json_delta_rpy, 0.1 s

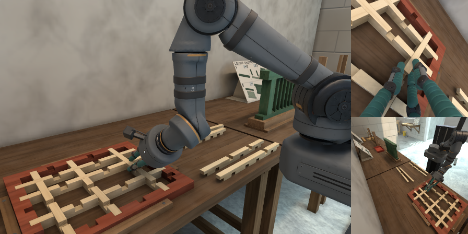R 515 334 32, 78 0 -63, 63 -1 78, 21. Base. Camera -51 684 397, 70 -64 -31, -67 -74 1

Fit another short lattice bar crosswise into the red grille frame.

{"arm": {"grip": 0.24}}
